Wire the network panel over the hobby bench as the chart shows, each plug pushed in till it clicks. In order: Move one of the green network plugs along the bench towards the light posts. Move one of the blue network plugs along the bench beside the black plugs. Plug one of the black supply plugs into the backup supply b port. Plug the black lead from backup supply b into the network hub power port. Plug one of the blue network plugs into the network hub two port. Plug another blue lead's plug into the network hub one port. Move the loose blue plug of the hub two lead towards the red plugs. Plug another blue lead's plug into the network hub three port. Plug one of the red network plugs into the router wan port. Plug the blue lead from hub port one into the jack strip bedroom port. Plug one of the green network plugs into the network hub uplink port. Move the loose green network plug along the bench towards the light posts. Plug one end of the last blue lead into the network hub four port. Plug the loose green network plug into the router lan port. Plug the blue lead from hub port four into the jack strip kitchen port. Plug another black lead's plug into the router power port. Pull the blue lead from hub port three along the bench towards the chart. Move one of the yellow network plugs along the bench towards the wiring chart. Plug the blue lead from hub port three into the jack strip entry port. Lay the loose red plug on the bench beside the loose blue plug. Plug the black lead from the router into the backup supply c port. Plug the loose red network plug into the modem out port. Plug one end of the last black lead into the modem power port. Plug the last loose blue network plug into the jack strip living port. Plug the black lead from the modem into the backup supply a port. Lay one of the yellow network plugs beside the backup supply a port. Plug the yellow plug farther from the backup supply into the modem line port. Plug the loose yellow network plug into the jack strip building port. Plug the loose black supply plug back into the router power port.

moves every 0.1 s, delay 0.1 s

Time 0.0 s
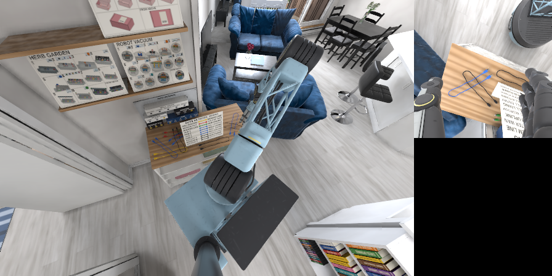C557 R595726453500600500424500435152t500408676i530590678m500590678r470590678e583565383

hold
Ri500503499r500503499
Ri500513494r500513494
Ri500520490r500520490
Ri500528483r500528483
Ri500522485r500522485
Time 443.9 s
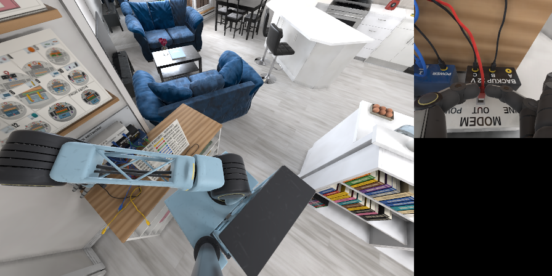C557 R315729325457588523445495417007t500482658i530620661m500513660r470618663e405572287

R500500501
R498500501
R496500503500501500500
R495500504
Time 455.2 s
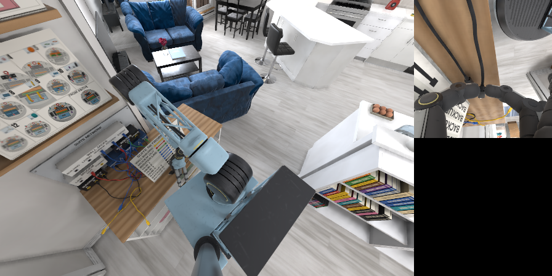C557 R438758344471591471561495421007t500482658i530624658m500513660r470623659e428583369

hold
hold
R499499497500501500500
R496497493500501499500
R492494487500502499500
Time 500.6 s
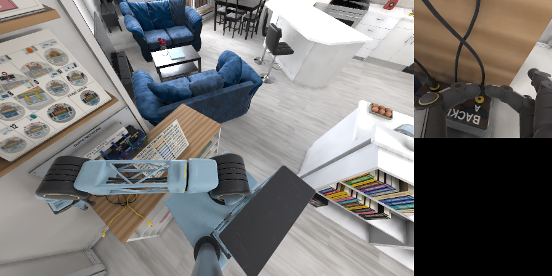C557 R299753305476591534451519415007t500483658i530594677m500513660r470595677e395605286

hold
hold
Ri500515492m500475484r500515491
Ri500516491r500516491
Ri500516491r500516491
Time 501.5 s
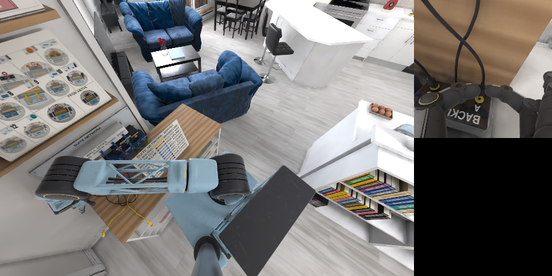C557 R299753305476591534451519415007t500483658i530620661m500513660r470620661e395605286

hold
hold
R499500501
R498500503500500501500
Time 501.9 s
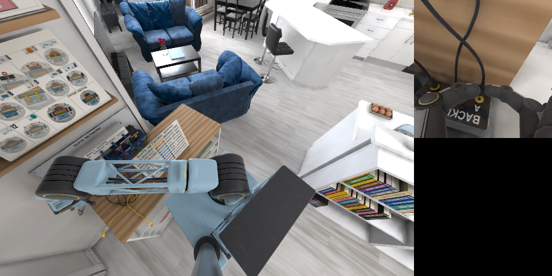C557 R299753305476591534451519415007t500483658i530626655m500513660r470626655e395606286

R497499504
R496499503
R496499503
R496500503
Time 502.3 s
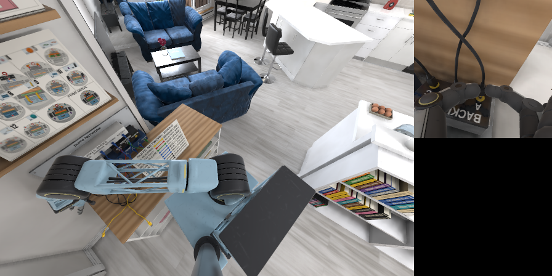C557 R298753306475591534451518415007t500483658i530626655m500513660r470626655e395607287

R495499503
R496500503500501501500
R496500503501502501500
R495500503501502500500
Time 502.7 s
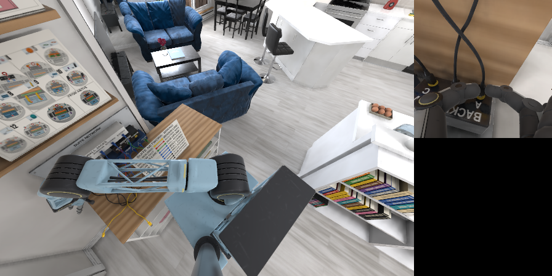C557 R296753307475590534450518416007t500483658i530626655m500513661r470626655e395608287

R494500504500502500500
R494500505
R494499505
R495499505
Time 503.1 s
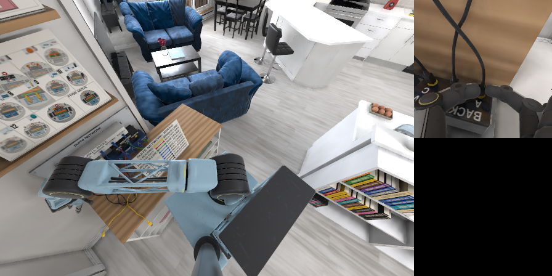C557 R294753308476590535448518417007t500483658i530626655m500514661r470626655e394610288

hold
hold
R498500501t500511493m500483490
R502499499t500503498m500495498
R505497496t500499500m500501500e502491499
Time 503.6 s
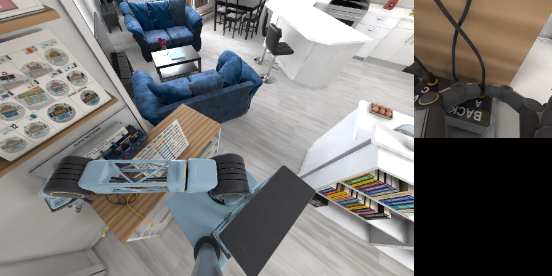C557 R294753308475590535448518417007t500483658i530626655m500514661r470626655e395609288

R509494492499499501500e502485497
R516488485498496502500t500498500e505471492
R523483477496492502500t500497500i500500501m500504500r500500501
R529483465493487500500t500494500i500499501m500507499r500499501
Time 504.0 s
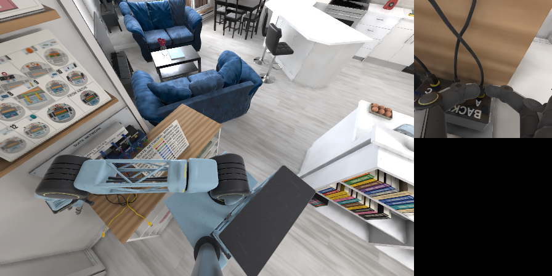C557 R300749303472590532451515414009t500482658i530626655m500514661r470626655e397598285

R533485458491481498500m500507499
R532490454490476494500r500499501
R529495453490474491500i500503497r500501499
R522501456490473489500i500503497r500503497
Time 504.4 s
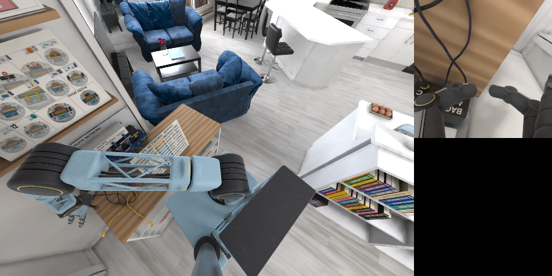C557 R313744284470595512480506402021t500477658i530622660m500521660r470623659e400584294

R518504459491474487500i500504496r500502498
R513507461493474486500r500503497
R510512461495473484500
R508517462497473483500i500503497
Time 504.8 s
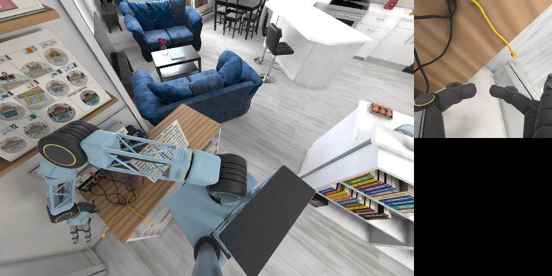C557 R321746265487599494519496402022t500476658i530622660m500522660r470622659e398598312

R506522464499473483500
R504524467501475484500
R502524473503479486500
R500523479505482489500i500503497
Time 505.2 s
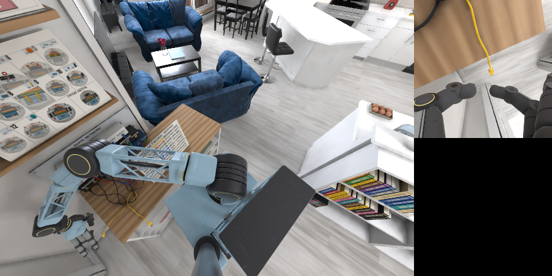C557 R323755250515599494553487416022t500476658i530621660m500522660r470622659e394624301

R500521482505484491500
R499519484505487493500
R499518488505489494500i500503497
R499513492504493496500
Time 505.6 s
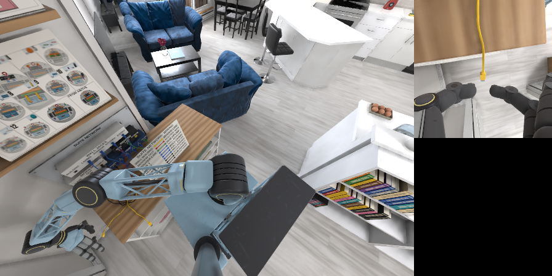C557 R323764243529596505569483429022t500476658i530620661m500522660r470622659e397645280

R500507496502496498500i500503497
Ri500503497
Ri500506494
R499499500501500501500
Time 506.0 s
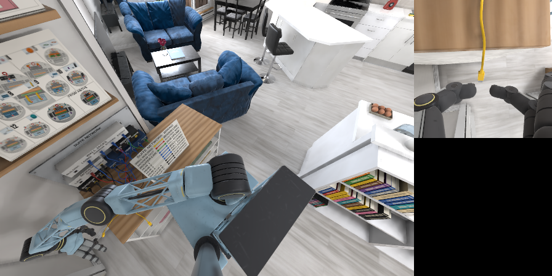C557 R324767242531594509572483433022t500476658i530618663m500522660r470622659e398651274

hold
hold
hold
Re498499505
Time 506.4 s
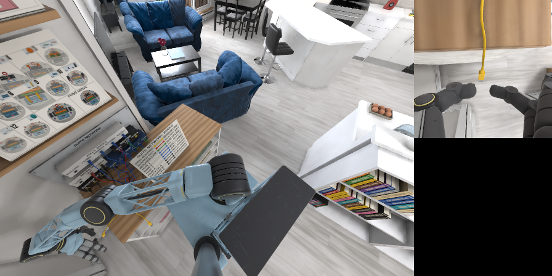C557 R323767242531595510572484433022t500476658i530619662m500522660r470622659e398651274

R500499500e496498508
Re496498508
Re496498508
Re497498508
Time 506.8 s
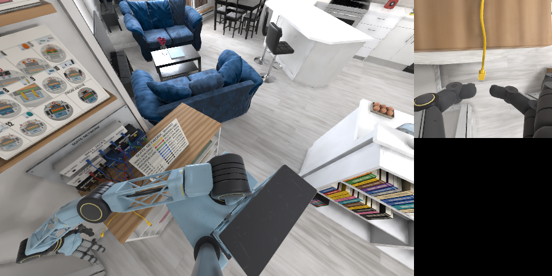C557 R323762242531595510572484433022t500476658i530619662m500522660r470622659e397645277

Re496500508
Re497500508
Re497502507
Re498502506
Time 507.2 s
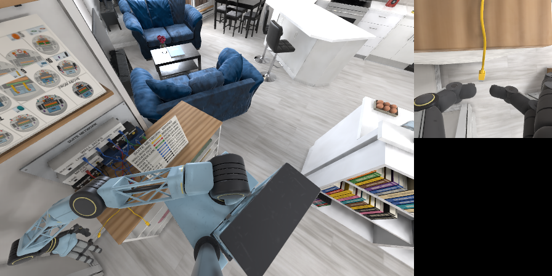C557 R323754242530595510572484433022t500476658i530619662m500522660r470622659e395636280

Re499503506
Re499503505
hold
R500500500e500502501
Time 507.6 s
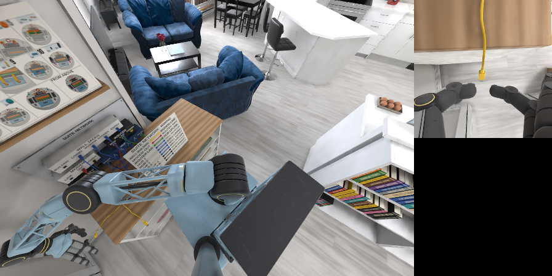C557 R323746242531595510572484433022t500476658i530619662m500522660r470622659e394630282

Re500503501
hold
hold
R501500500
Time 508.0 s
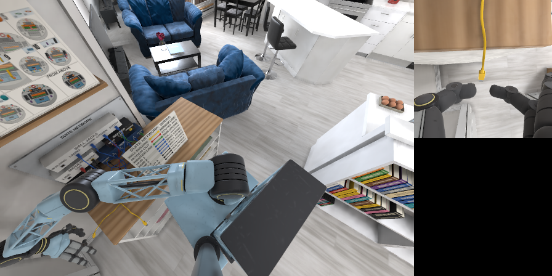C557 R323744242531595510572484433022t500476658i530619662m500522660r470622659e395629283

hold
hold
R502504501500500499500
R505509503501500498500
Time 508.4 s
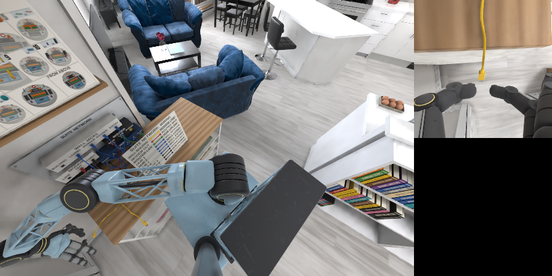C557 R323745242531595510572484433022t500476658i530619662m500522660r470622659e394629283

R507514504502501497500
R509517505502501497500
R509517507
R509515507501500498500
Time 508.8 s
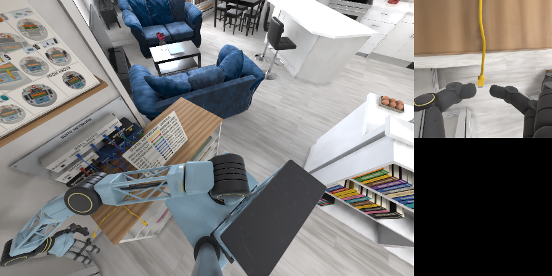C557 R326750243535593512571482432022t500476658i530619662m500522660r470622659e395634281

R507510506
R504506503
R502502502
hold
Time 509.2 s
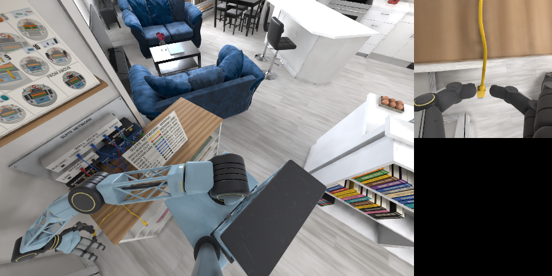C557 R329755246536592513570482431022t500476658i530619662m500522660r470622659e395636283

hold
hold
R500498500
R499496500
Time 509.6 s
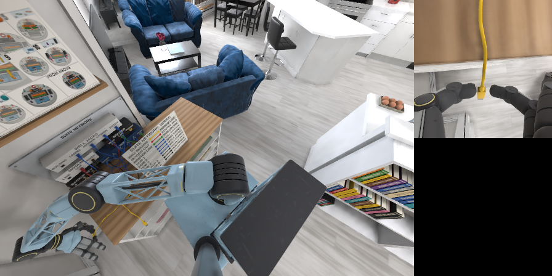C557 R329755246536592513570482431022t500476658i530619662m500522660r470622659e395636283

hold
hold
hold
Rt500503500m500497500r500502498
R501499500t500505500m500495500
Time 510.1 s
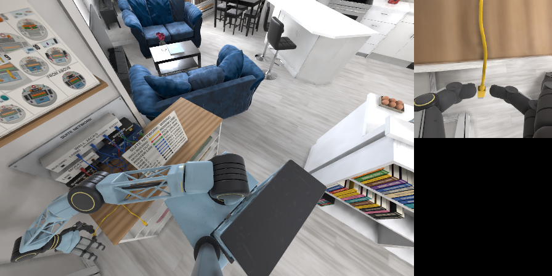C557 R329754246536592513570482431021t500477658i530619662m500521660r470622659e395635283

hold
Rt500504500m500495500
Rt500503500m500495500
Rt500503500m500495500
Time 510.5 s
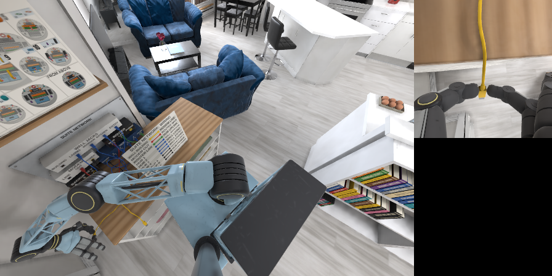C557 R329754246536592513570482431011t500481658i530619662m500516660r470621660e395635283

Rt500501499m500497498
Rt500505496i500502498m500490494r500499500
Rt500509494i500499501m500484490r500496503
Rt500511493i500495504m500483489r500493505
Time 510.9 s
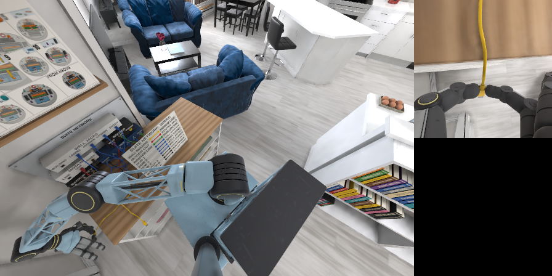C557 R329754246536592513570482431008t500482657i530617664m500513659r470617664e395635283

Rt500509495i500493505m500486493r500493505
R501501500t500508496i500493505m500489495r500496503
Ri500494504r500499501
R500500501i500494504
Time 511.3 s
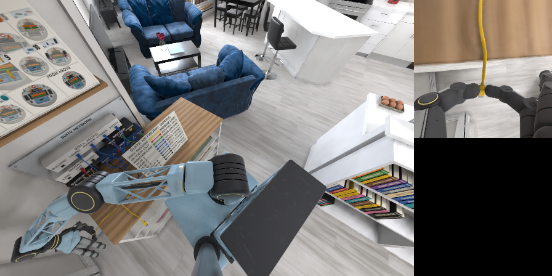C557 R329754246536592513570482431008t500482658i530610669m500513660r470608671e395635283

hold
hold
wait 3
Ri500499501
R500499500
